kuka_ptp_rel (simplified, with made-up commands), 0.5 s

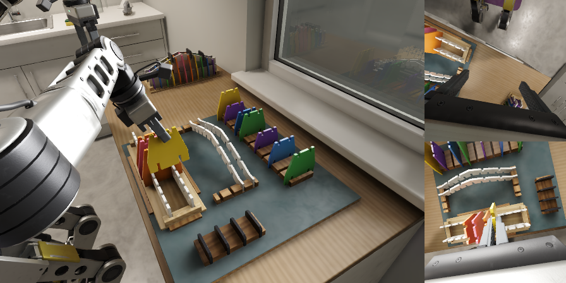R joints 129 72 -119 134 -98 81 73, 382 -282 185, 37 -8 -92, -21 -98 0, 5. L joints 120 32 -93 101 -62 98 -110, 391 103 294, 0 0 -100, 0 100 0, 110. Torso joints 348. Base. Camera 179 -728 528, 48 63 -61, 77 -64 -5

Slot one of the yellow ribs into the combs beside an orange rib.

R: PTP_REL {A1 1.07, A2 0.82, A3 -3.25, A4 3.65, A5 -2.19, A6 -1.02, A7 2.99}
R: GRIP(0.0)
